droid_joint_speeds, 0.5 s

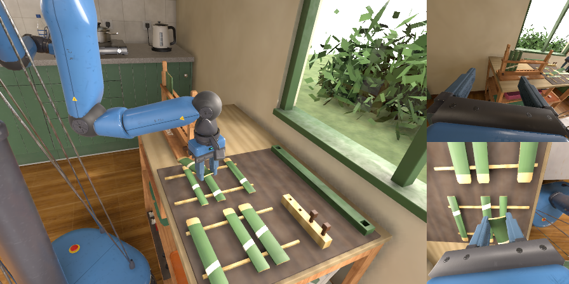R joints 67 -10 119 5 -106 -125, 211 -482 126, 9 -2 -100, -86 51 -9, 36. L joints 50 25 71 83 -107 94, 527 418 294, 54 -83 -14, -84 -55 0, 94. Torso joints 779. Base. Camera -319 -737 589, 78 35 -52, 45 -89 7

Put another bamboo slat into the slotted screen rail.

[-0.56, -0.01, 0.35, -0.39, 0.14, 0.05, 0.72, 0.00, 0.00, 0.00, 0.00, 0.00, 0.00, 0.00, 0.000, 0.000, 0.000, 0.000]
